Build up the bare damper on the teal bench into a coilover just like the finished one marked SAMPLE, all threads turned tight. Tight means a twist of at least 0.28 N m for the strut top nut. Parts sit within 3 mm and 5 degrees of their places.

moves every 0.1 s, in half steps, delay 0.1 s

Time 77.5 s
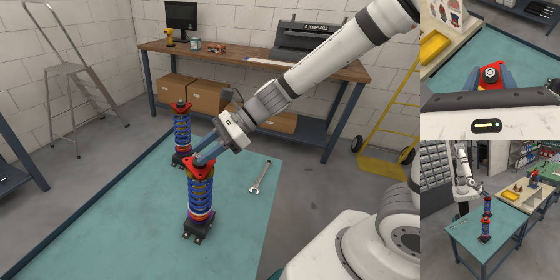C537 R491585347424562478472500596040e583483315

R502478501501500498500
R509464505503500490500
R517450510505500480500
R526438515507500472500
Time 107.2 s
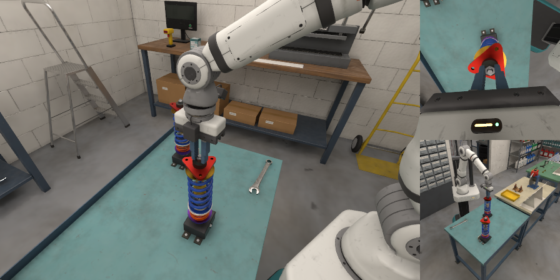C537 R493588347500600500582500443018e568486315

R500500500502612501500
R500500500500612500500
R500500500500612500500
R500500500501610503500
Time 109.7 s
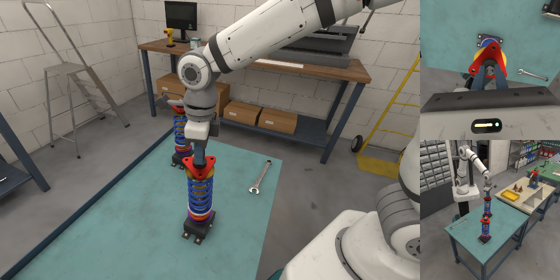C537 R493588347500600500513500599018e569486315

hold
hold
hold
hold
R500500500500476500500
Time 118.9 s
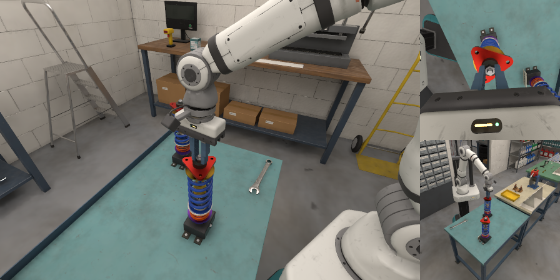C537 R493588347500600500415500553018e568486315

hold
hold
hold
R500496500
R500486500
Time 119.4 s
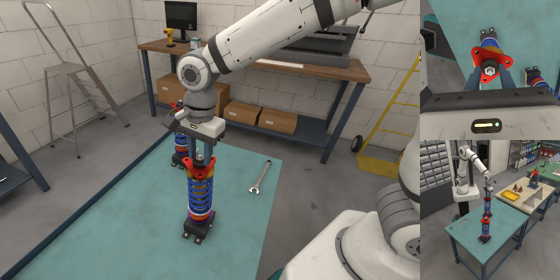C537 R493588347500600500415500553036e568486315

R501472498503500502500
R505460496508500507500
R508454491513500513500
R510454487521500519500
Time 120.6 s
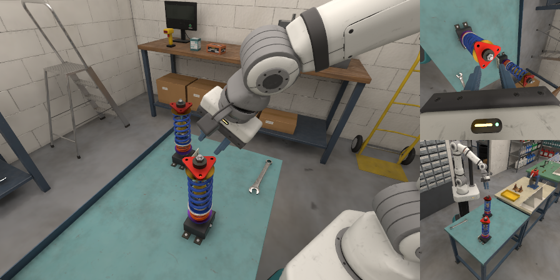C537 R501569338466585539424450542036e607481301

R529488471519500518500
R519492483513500513500
R510496492509500508500
R502498497
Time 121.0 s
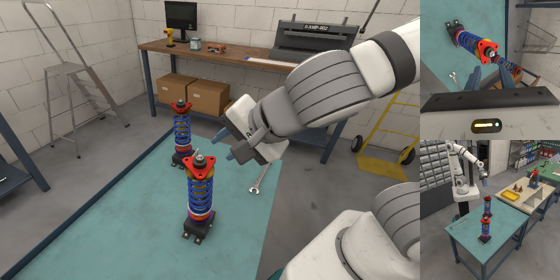C537 R506566333457575550431437535036e616483302

hold
hold
hold
hold
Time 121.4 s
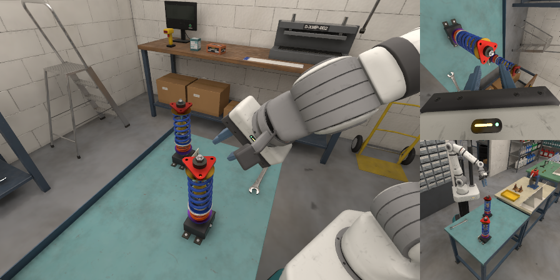C537 R506566332456574551431436534036e616483302

hold
hold
hold
hold
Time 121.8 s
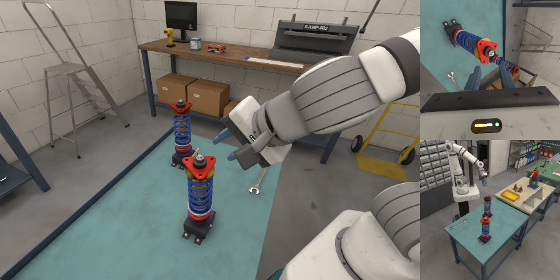C537 R506566332456574551431436534036e616483302

hold
hold
hold
hold
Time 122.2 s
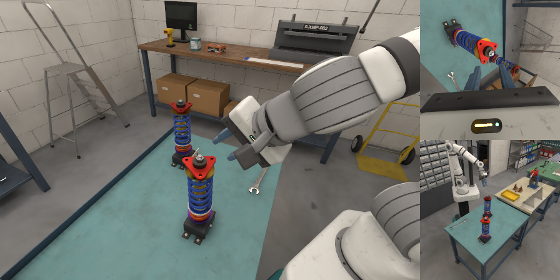C537 R506566332456574551431436534036e616483302

done
